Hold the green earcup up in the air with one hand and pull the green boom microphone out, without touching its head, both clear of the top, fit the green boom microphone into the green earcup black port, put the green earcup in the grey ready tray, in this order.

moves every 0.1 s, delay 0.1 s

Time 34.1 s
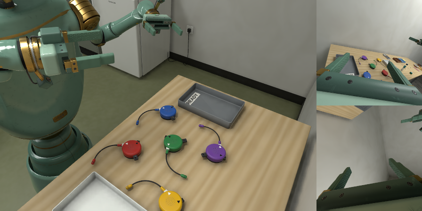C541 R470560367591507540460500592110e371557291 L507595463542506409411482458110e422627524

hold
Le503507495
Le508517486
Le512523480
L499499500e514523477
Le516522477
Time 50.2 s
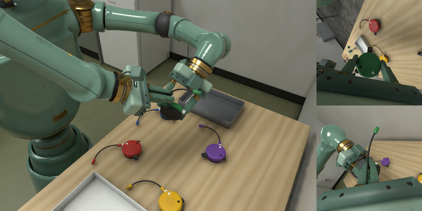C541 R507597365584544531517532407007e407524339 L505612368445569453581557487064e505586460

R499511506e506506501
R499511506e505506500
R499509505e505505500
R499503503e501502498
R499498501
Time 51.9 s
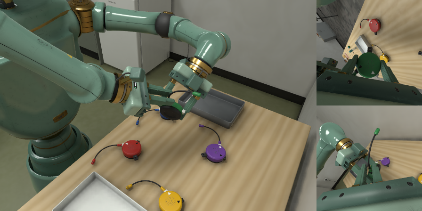C541 R507597366584544531517532407016e407525338 L505612368445568452581557487064e505586459

R481490491 L501499501
R477487482 L508500507500504496500
R478488476 L517502513501509492500
R485492474 L520504515502512490500
R493496476500500501540 L518505516503514489500
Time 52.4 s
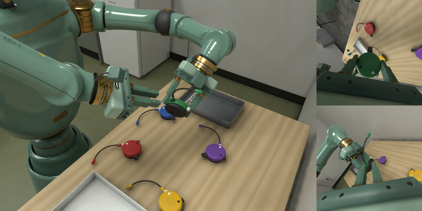C541 R497592357585544531517532407016e397521331 L510612372446573458584551480064e506583459

R497499485500500501540 L517505517503514488500
R498499495500500500540 L517504517502514487500
R499498501500500499527 L517505517502515487500
R500499501 L517505517503515487500
R500500500 L517506517503514487500
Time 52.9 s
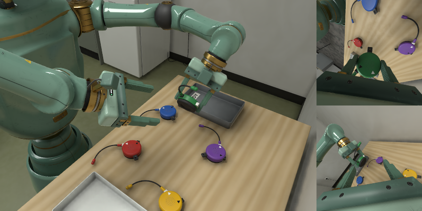C541 R496591352584544531517533407080e393523324 L521616382457587477584530456064e505574455

L517506517502514488500
L517505517502515488500
L517505517502514487500
L516506517502514487500
L516506517503515488500
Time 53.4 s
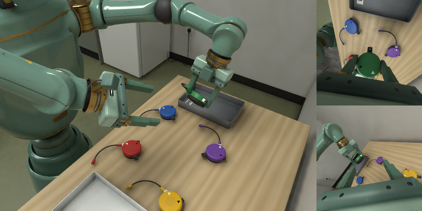C541 R496591352584544531517533407080e393523324 L531620391474596490574513434064e505570457

L517506517503514488500
L517506516502514488500
L517506516502514488500
L517507516502514487500
L517507516502515487500
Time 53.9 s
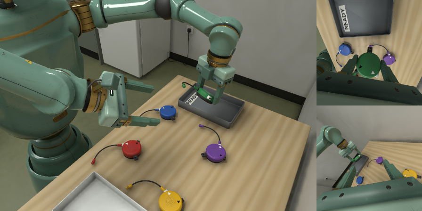C541 R496591352584544531517533407080e393523324 L540624400496600499555501417064e505569463

L517506516502515488500
L516507515502514488500
L516507515502514488500
L516508515502514487500
L516508515502514487500
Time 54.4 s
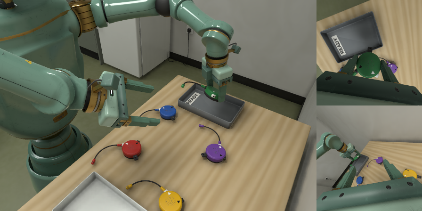C541 R496591352584544531517533407080e393523323 L550628409520598501529495404064e505570472

L516509514503514488500
L516510514503515488500
L515510514502515488500
L514510513502514488500
L513512511502514487500
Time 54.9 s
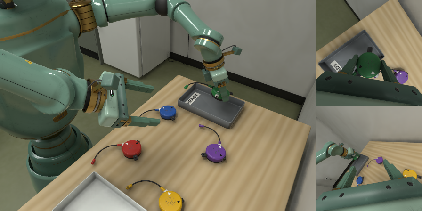C541 R496591352584544531517533407080e393523323 L558633415539592497503496400064e504572480

L512514510502514488500e496506516
L509516508501512490500
L506516506501509492500
L503512503501505495500
L501505501500502498500
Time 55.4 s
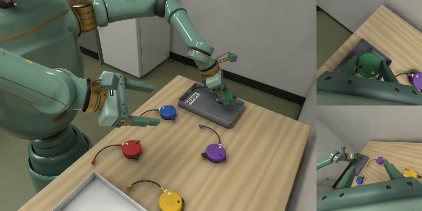C541 R496591352584544531517533407080e393523324 L563642419554583490481500402064e502577487

L500501501
hold
hold
hold
L498508502
L497517504500501499500
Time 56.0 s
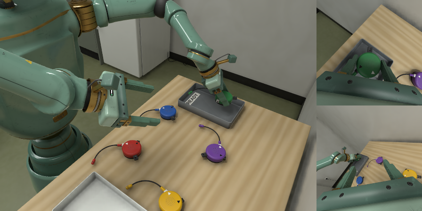C541 R496591352584544531517533407080e393523324 L563643420555583489480500402064e502578488

L498521504
L499521502
L499518500
L499515500
L499511500
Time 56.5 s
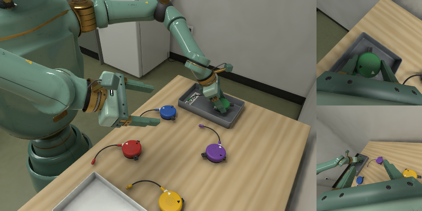C541 R496591352584544531517533407080e393523324 L562654421556582489479501402064e502583487

L500507501
L500503501
hold
hold
L500502501501500500516
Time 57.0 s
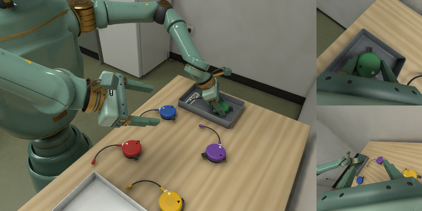C541 R496591352584544531517533407080e393523324 L562656421556582488479500402064e502584487

hold
L500501500
hold
L499493500
L499482500
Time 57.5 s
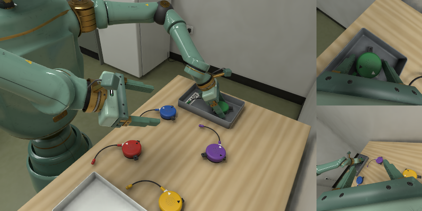C541 R496591352584544531517533407080e393523324 L562657421556582489479501402080e502584487

L498472501
L495466501
L492462501500500501500e497481509
L489461502
L488463502
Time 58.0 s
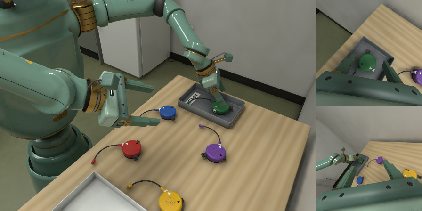C541 R496591352584544531517533407080e393523324 L559638421555582489479501402080e500576492

L488470503
L491479502
L495490501
hold
L500500500
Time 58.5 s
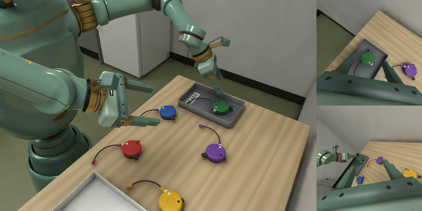C541 R496591352584544531517533407080e393523324 L555629422555583489479501402080e499573495

hold
hold
hold
hold
hold
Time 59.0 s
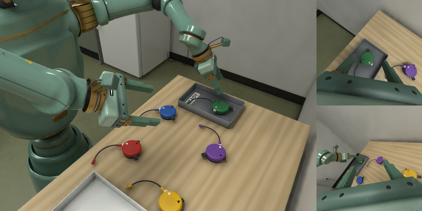C541 R496591352584544531517533407080e393523324 L555629422555583489479501402080e499573495

hold
hold
hold
hold
hold
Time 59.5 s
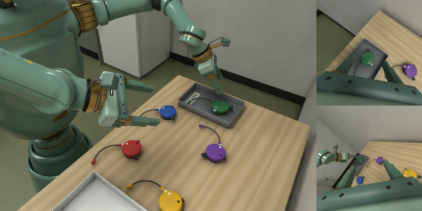C541 R496591352584544531517533407080e393523324 L555629422555583489479501402080e499573495

done
